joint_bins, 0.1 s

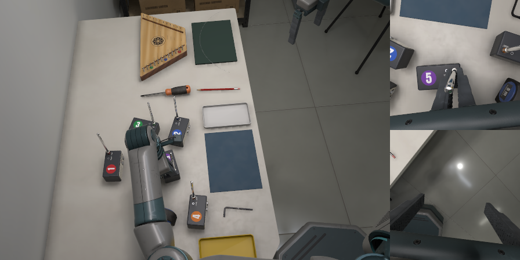R joints 98 38 -82 70 -89 104 -148, 721 -334 212, 0 0 -100, 0 -100 0, 128. L joints 80 49 -76 80 96 -93 102, 663 345 70, -8 -22 -97, -95 32 1, 9. Torso joints 624. Camera 228 550 1126, 41 -30 -86, -64 -77 -4

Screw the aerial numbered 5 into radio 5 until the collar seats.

128 128 128 128 128 128 128 255 130 122 126 122 125 120 86 0 128
